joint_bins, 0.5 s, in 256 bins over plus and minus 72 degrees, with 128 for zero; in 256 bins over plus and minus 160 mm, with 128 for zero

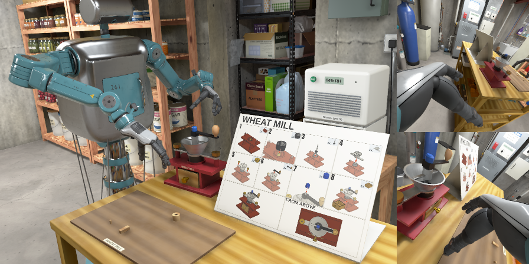R joints 102 51 -120 92 68 -31 60, 576 -263 128, 0 22 -98, 100 3 0, 95, tips 16 -8 124, 24 102 125, 7 103 125. L joints -11 41 11 130 70 -56 46, 388 215 167, 4 -82 -57, -99 -12 9, 96, tips 15 12 123, 21 -106 124, 4 -106 125. Torso joints 376. Base. Camera 1426 -994 550, -64 71 -29, 76 65 -7

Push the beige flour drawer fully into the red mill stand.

129 129 128 129 128 127 128 254 128 128 128 128 128 128 128 128 128 128 128 128 128 128 128 128 255 128 128 128 128 128 128 128 128 128 128 128 128 128
